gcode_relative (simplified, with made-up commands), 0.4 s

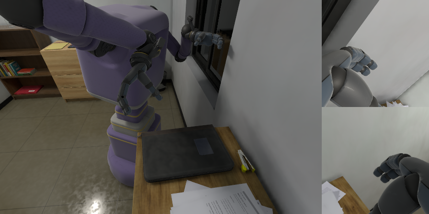R 370 -449 315, 58 -38 -72, -52 -85 3, 83, tips 17 -11 104, 26 92 107, 7 92 107. L 467 -9 356, 19 -97 -16, -98 -19 1, 83, tips 17 11 104, 26 -92 107, 7 -92 107. Camera 551 -752 569, -31 73 -61, 93 38 -3

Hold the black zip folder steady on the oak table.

T2 G91 G1 X-0.1 Y-41.1 Z-35.1 A12.4 B-6.9 C-6.8 S82.6
